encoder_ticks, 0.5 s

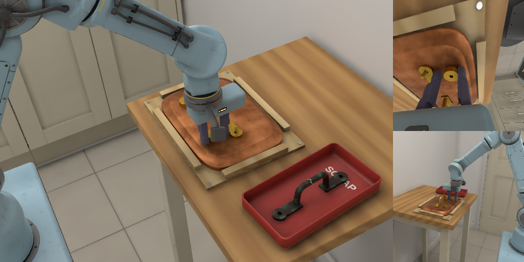R joints 30 23 24 113 -27 55 -104, 496 -82 41, 1 0 -100, -100 -2 -1, 33. Torso joints 373. Camera 198 -744 709, 29 69 -67, 89 -45 -8
2387,2306,2323,3329,1742,2671,862,33,373

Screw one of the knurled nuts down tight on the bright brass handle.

2386,2306,2323,3329,1742,2671,862,15,373
